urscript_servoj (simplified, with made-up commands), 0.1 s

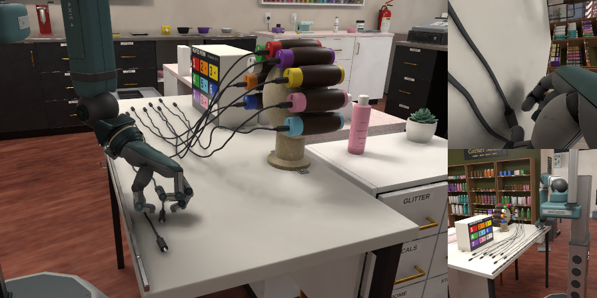R joints 54 73 106 -52 -51, 369 -450 14, -14 -61 -78, 96 -26 4, 14, tips 17 26 106, 18 67 108, 7 43 74. Torso joints 787. Camera 254 -1036 370, 34 87 -36, 93 -36 2
servoj([0.9379, 1.2667, 1.8554, -0.9055, -0.8951])
rq_move(218)
set_thumb([0.017, 0.026, 0.106])
set_index([0.018, 0.067, 0.108])
set_middle([0.007, 0.043, 0.074])
set_torso([0.787])

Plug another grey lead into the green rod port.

servoj([0.9383, 1.3084, 1.8215, -0.9206, -0.8990])
rq_move(219)
set_index([0.017, 0.068, 0.108])
